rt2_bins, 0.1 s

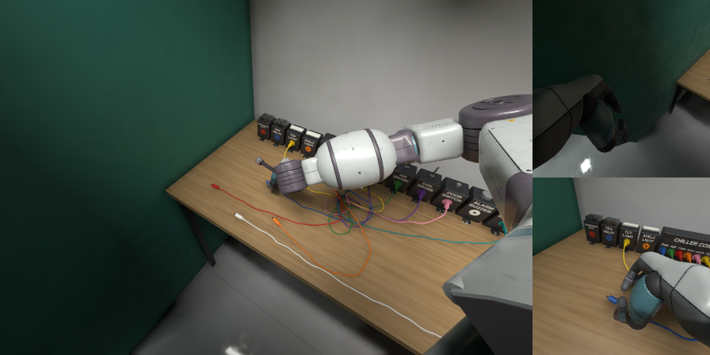R 667 -319 33, 36 23 -90, 52 -85 0, 6, tips 24 40 133, 26 78 136, 9 54 92. L 539 419 440, -14 -17 -98, -97 -20 17, 6, tips 24 -40 133, 26 -77 135, 9 -54 93. Base. Head -27 47. Camera 182 -36 654, 61 -31 -73, -45 -89 0

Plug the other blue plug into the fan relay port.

0 128 128 128 128 128 128 243 128 128 128 128 128 128 128 128 128 128 128 128 128 128 128 243 128 128 128 128 128 128 128 128 128 128 128 128 128 128
